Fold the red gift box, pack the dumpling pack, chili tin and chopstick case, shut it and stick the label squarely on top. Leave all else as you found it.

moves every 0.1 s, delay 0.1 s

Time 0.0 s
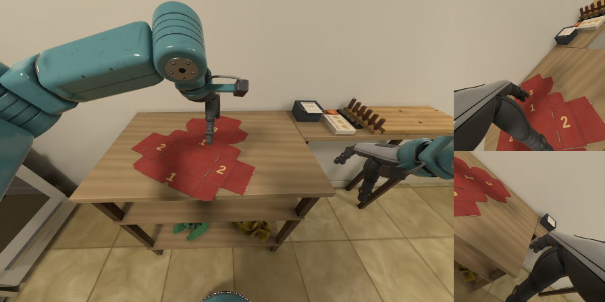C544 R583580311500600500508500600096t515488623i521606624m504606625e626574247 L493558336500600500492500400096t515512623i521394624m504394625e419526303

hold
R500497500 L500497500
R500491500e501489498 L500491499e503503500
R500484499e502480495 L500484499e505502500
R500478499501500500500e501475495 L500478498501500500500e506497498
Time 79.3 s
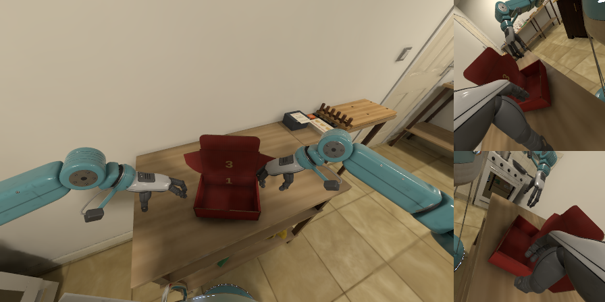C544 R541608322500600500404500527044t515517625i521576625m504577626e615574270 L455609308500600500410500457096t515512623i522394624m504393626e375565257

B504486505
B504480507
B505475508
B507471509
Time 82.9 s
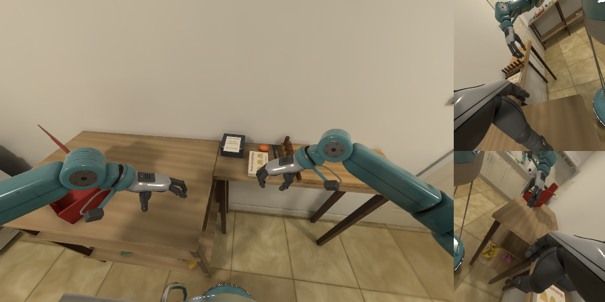C544 R540608322500600500404500527044t515517625i521576625m504577626e614574270 L454609308500600500410500457096t515512623i522394624m504393626e374565257

B506472509
B505477508
B505482507
B503487505
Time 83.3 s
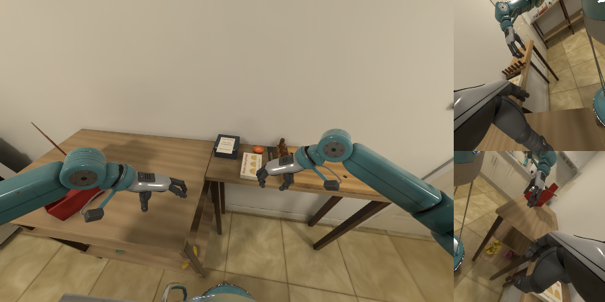C544 R540608322500600500404500527044t515517625i521576625m504577626e614574270 L454609308500600500410500457096t515512623i522394624m504393626e374565257

B502492502
B501496501
B505496502
B514492504
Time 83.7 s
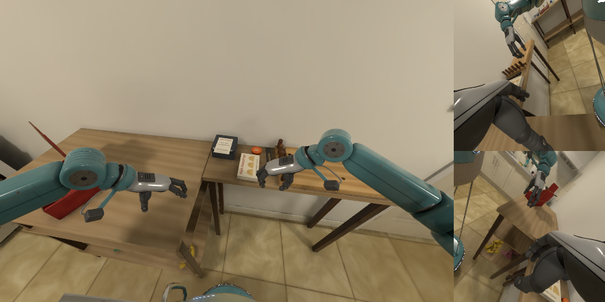C544 R540608322500600500404500527044t515517625i521576625m504577626e614574270 L454609308500600500410500457096t515512623i522394624m504393626e374565257

B526485506
B536479509
B544475512
B550471513
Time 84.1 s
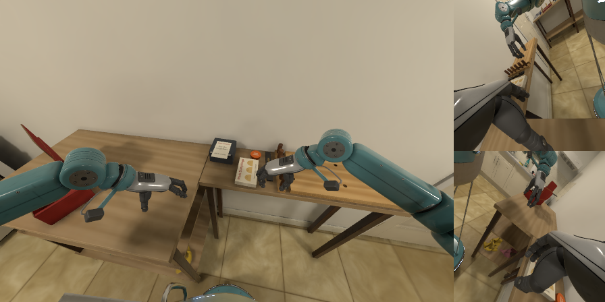C544 R541608322500600500404500528044t515517625i521576625m504577626e615574270 L455609309500600500410500457096t515512623i522394624m504393626e375565257

B553469514
B553469514
B552470514
B548473513
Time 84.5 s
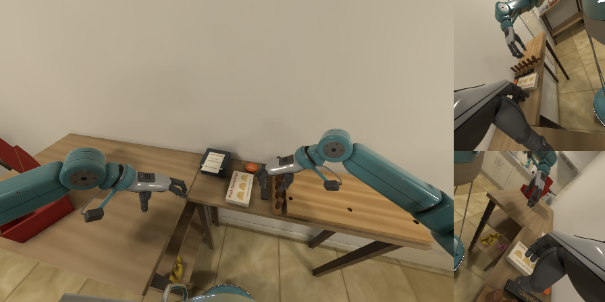C544 R540608322500600500404500528044t515517625i521576625m504577626e614574270 L454609308500600500410500457096t515512623i522394624m504393626e374565257

B541476511
B533481509
B524486506
B513493503
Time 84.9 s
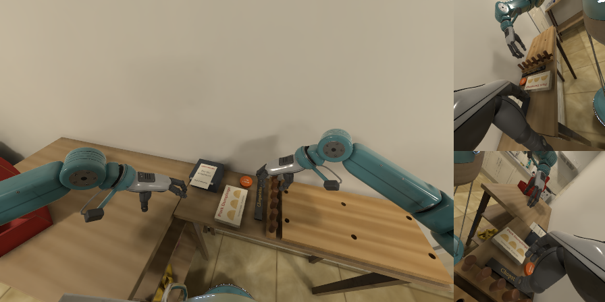C544 R540609322500600500404500527044t515517625i521576625m504577626e614574269 L454609308500600500410500457096t515512623i522394624m504393626e374565257

hold
hold
hold
hold
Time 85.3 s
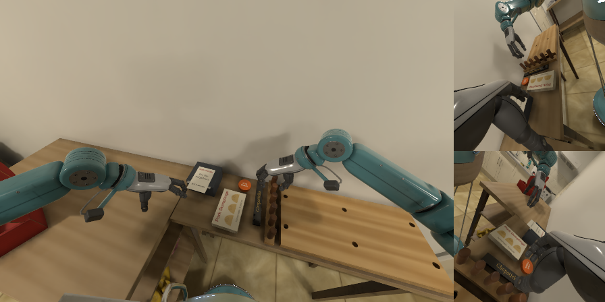C544 R541608322500600500404500527044t515517625i521576625m504577626e615574270 L455609309500600500410500457096t515512623i522394624m504393626e375565257

hold
hold
hold
R492506514500498499500t500505500i500495500m500495500
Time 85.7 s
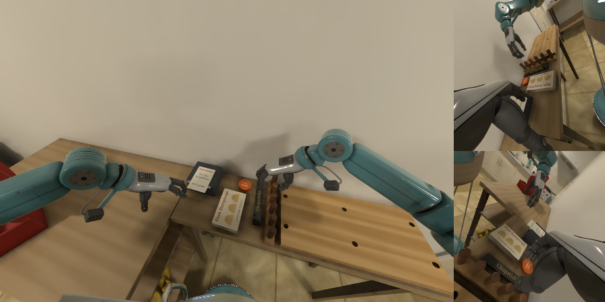C544 R540608322500600500404500527044t515517625i521576625m504577626e614574270 L455609308500600500410500457096t515512623i522394624m504393626e375565257

R485514527499497498500i500498500m500498500
R486525525499497498500t500502500m500498500
R492534516500498499500t500502500i500499500m500499500
R497540507t500505499i500496499m500497499
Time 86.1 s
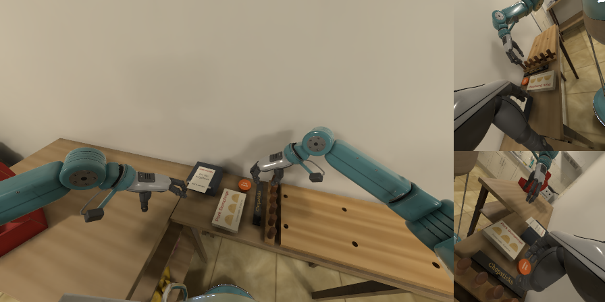C544 R536614330502600499403502524038t515521625i521574625m504574626e607576276 L455609308500600500410500457096t515512623i522394624m504393626e375565257

R499539502t500501500i500499500m500499500
R500524501t500505499i500497499m500498499
R500508500t500499500i500500501m500499500
hold
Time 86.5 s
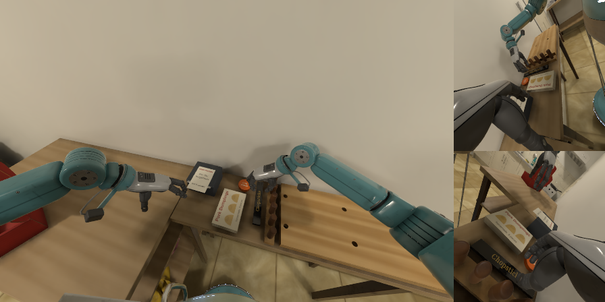C544 R535629332502600499403502523033t515523624i521571625m504572625e603582275 L455609308500600500410500457096t515512623i522394624m504393626e375565257

hold
hold
hold
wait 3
R500515500
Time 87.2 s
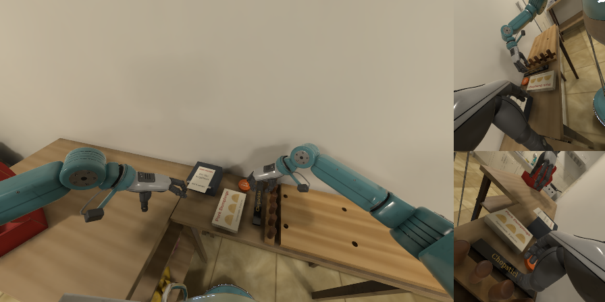C544 R535629332502600499403502524033t515523624i521571626m504571625e603582275 L455609308500600500410500457096t515512623i522394624m504393626e375565257

R500530500
R500532499
R500524499
R500514500
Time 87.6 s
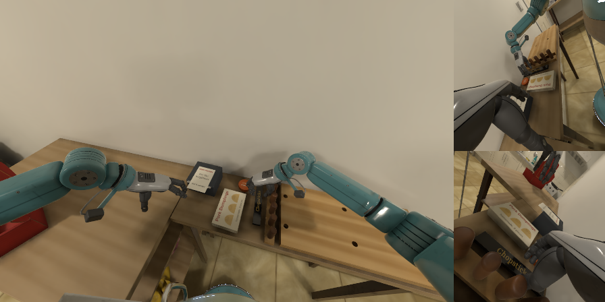C544 R535639332502600499403502524033t515523624i521571626m504571625e601585273 L455609308500600500410500457096t515512623i522394624m504393626e375565257

hold
hold
R501501500500500499500
hold
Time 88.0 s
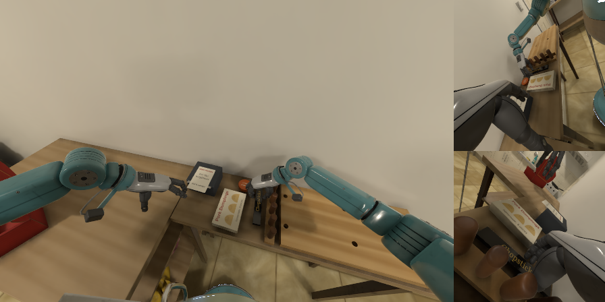C544 R535642332502600499403502523033t515523624i521571626m504571625e600586273 L455609308500600500410500457096t515512623i522394624m504393626e375565257

Rt500502500i500496499m500498500
Rt500504500i500494499m500495500
Ri500494500
Rt500504500m500495500
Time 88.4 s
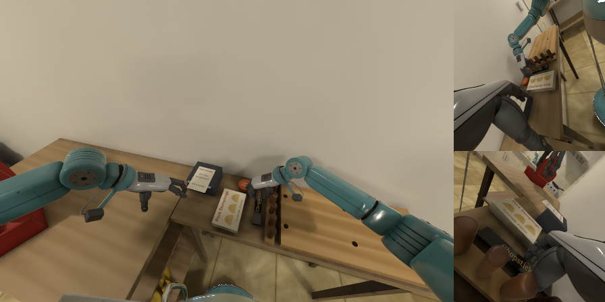C544 R535642332502600499403502523030t515524624i521568625m504569625e600586273 L455609308500600500410500457096t515512623i522394624m504393626e375565257

Rt500499500i500496500m500495500
Rt500501500i500499500m501500500
Rt500507498i499496498m500499499
Rt501514497i499493498m500498499
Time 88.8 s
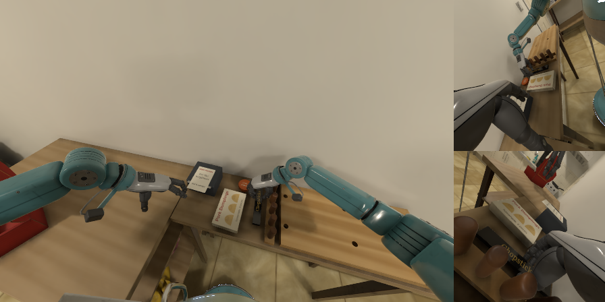C544 R535642332502600499403502523026t515524624i522565626m504565626e600586273 L455609308500600500410500457096t515512623i522394624m504393626e375565257

R499498499t501516496i499490497m500496498
R493483497
R485468493500501500500m500494498
R474471487500502500500i500490497
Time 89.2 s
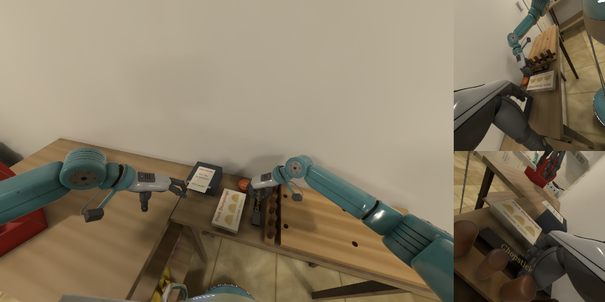C544 R533637331503600499403503524023t515527624i521565625m504566625e601585274 L455609308500600500410500457096t515512623i522394624m504393626e375565257

R464483482500503500500
R458492479500503500500
R460497480500503500500
R476499487500502501500
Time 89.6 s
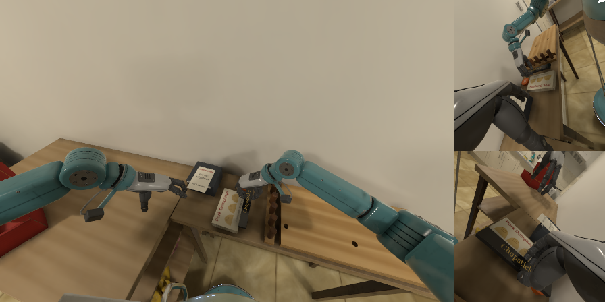C544 R520631324503600499404503527023t515527624i521565625m504565625e597586275 L455609308500600500410500457096t515512623i522394624m504393626e375565257

R492500495
hold
hold
hold
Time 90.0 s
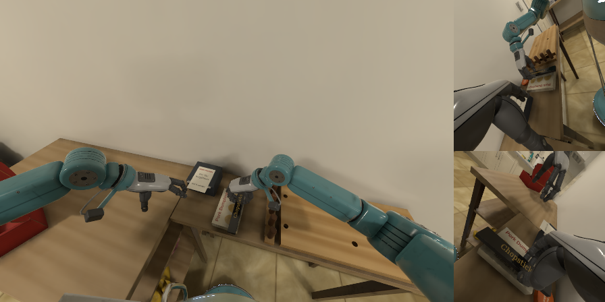C544 R514630321502600500404502529023t515527624i521565625m504565625e594588275 L455609308500600500410500457096t515512623i522394624m504393626e375565257

hold
R500505500 L517500503500507500500
R500510500 L534500506500514500500
R500512501 L541500507500517500500
R501511501t501511497i500493498m501497499 L540500507500517500500
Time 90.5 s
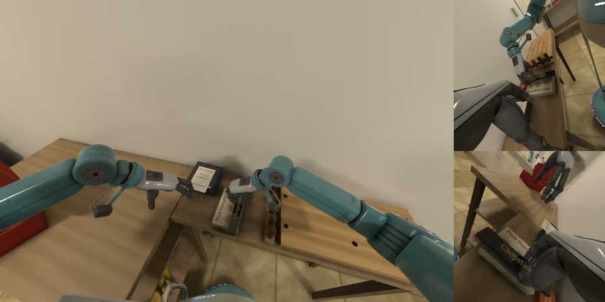C544 R514632321502600499404502529023t515527624i521565625m504565625e594589275 L462609310500600500406500466096t515512623i522394624m504393626e380572264

R500506500t500504499i500498499m500499499 L540499506500517500500
R500500501500501500500t500499500i500501500m500501500 L540499506500517500500
R504489510500506500500t500499500i500501500e502493505 L540500507500516500500
R507480520500511500500t500498500i500502500m500502500 L540501507500516500500
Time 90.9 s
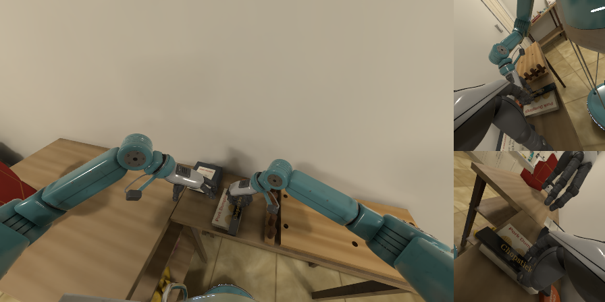C544 R514635321502600499404502529025t515526624i521566625m504566625e594590274 L479609313500600500400500492096t515512623i522394624m504393626e396581279

R509482527501514500500t500498500i500502500m500503500 L540503507500517499500
R510491530501516501500i500502500 L539507506500517499500
R511497531501517501500t500493500i500508500m500508500 L536518506501515500500
R511499530500517501500t500487500i500514500m500513500 L531529505501512500500
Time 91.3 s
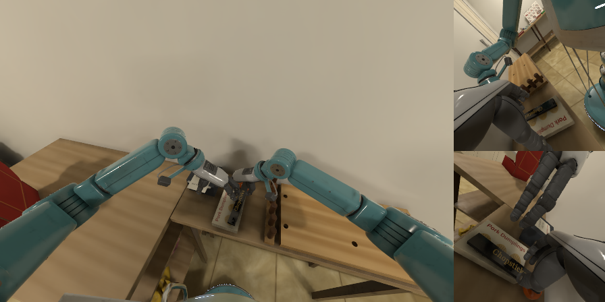C544 R517629332502600500412502548029t515524624i521568625m504569625e594586277 L496611316500600499401500517096t515512623i522394624m504393626e414583290

R511499530501517501500t500483500i500518500m500517500 L519539504500508499500
R510500528501515501500t500485500i500516500m500515500 L508542502
R506500518501509500500 L502528500501501500500
hold
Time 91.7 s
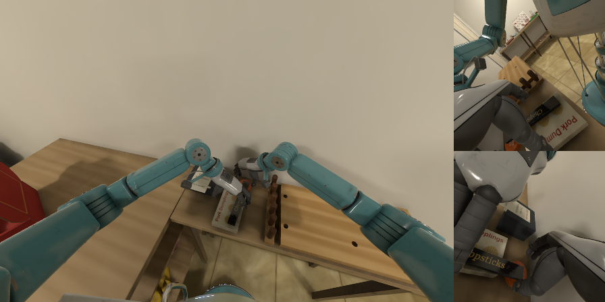C544 R522629344500600500426500567062t515508624i522586625m504585625e591586279 L505626317500600499404501529096t515512623i522394624m504393626e424588291

R500500500500501500500
hold
hold
R500500500
